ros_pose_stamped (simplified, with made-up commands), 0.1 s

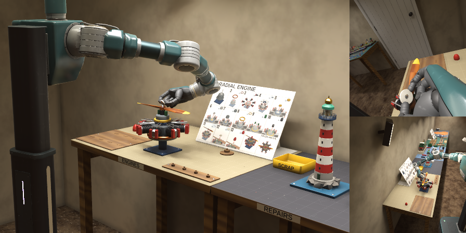R 466 -199 1002, -81 31 -49, 36 93 -1, 11, tips 18 28 107, 18 64 107, 6 44 67, -10 40 59, -21 39 54. Base. Camera -1374 -1299 1433, 85 48 -22, 49 -87 0
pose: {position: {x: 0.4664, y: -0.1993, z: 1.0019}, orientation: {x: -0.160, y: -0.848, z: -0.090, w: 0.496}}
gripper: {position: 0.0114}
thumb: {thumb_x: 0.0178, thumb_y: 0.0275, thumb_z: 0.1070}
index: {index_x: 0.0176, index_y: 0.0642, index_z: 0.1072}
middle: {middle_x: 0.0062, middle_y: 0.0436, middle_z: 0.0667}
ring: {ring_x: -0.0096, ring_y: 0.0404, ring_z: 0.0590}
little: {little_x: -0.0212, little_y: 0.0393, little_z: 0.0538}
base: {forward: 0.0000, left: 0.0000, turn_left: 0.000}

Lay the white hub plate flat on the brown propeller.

pose: {position: {x: 0.4672, y: -0.1995, z: 1.0072}, orientation: {x: -0.160, y: -0.848, z: -0.090, w: 0.496}}
gripper: {position: 0.0000}
thumb: {thumb_x: 0.0179, thumb_y: 0.0310, thumb_z: 0.1043}
index: {index_x: 0.0184, index_y: 0.0604, index_z: 0.1058}
middle: {middle_x: 0.0062, middle_y: 0.0436, middle_z: 0.0637}
ring: {ring_x: -0.0097, ring_y: 0.0411, ring_z: 0.0575}
little: {little_x: -0.0212, little_y: 0.0403, little_z: 0.0518}
